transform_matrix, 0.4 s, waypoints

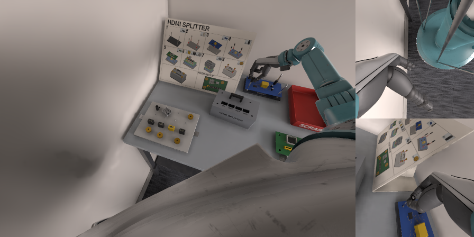R 442 -610 938, 0 15 -99, 100 9 1, 1, tips 15 35 124, 16 58 125, 6 44 63. L -22 257 596, -71 0 -70, -70 3 71, 96, tips 15 12 123, 21 -106 124, 4 -106 125. Base. Head -26 57. Camera 106 -30 1430, 49 -23 -84, -43 -90 0
right matrix: -0.086 0.996 0.001 0.442 0.986 0.085 0.146 -0.610 0.145 0.013 -0.989 0.938; gripper: 0.001; thumb: 0.015 0.035 0.124; index: 0.016 0.058 0.125; middle: 0.006 0.044 0.063
left matrix: -0.018 -0.703 -0.711 -0.022 -1.000 0.028 -0.003 0.257 0.022 0.711 -0.703 0.596; gripper: 0.096; thumb: 0.015 0.012 0.123; index: 0.021 -0.106 0.124; middle: 0.004 -0.106 0.125
base: 0.000 0.000 0.000
head: -0.445 1.001

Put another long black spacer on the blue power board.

right matrix: -0.086 0.996 0.001 0.442 0.986 0.085 0.146 -0.609 0.145 0.013 -0.989 0.905; gripper: 0.000; thumb: 0.017 0.045 0.121; index: 0.018 0.048 0.122
head: -0.443 1.001
